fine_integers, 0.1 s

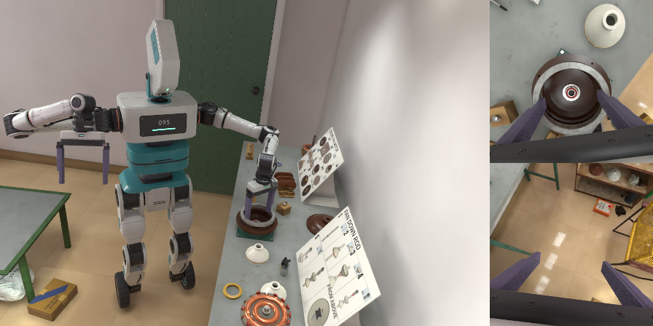R 425 -348 320, 39 -12 -91, -34 -94 -2, 128. L 496 321 81, 0 0 -100, 17 -99 0, 106. Base. Camera 1568 -385 1024, -76 43 -48, 44 89 11
42470,-34787,32034,29807,-5252,6435,12800,49604,32099,8064,-31269,-2643,-31,10622,0,0,0

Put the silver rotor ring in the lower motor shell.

42407,-34813,32042,29810,-5254,6443,12800,49573,32087,8266,-31268,-2641,-40,12791,-1,5,2
